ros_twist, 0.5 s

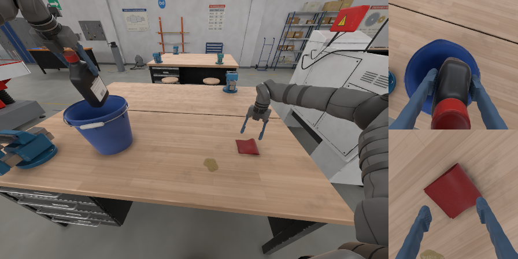R 592 -451 109, 0 0 -100, -73 -69 0, 85. L 763 311 443, 53 1 -85, -11 -99 -8, 57. Camera 105 -18 580, 77 -16 -62, -20 -98 0

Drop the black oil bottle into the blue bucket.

right_twist: {linear: {x: 0.000, y: 0.000, z: 0.000}, angular: {x: 0.00, y: 0.00, z: 0.00}}
right_gripper: {position: 0.085}
left_twist: {linear: {x: 0.031, y: 0.041, z: -0.221}, angular: {x: -0.02, y: 0.19, z: -0.01}}
left_gripper: {position: 0.047}
